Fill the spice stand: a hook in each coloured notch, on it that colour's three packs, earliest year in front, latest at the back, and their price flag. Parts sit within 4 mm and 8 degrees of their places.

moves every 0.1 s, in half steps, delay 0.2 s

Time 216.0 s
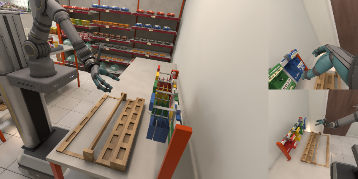C529 R486560361591536479477500403071t513497605i518581605m503581605e396501433

hold
hold
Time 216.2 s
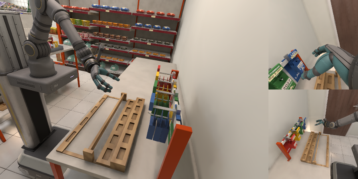C529 R486560361591536479477500403071t513497605i518581605m503581605e396501433

done
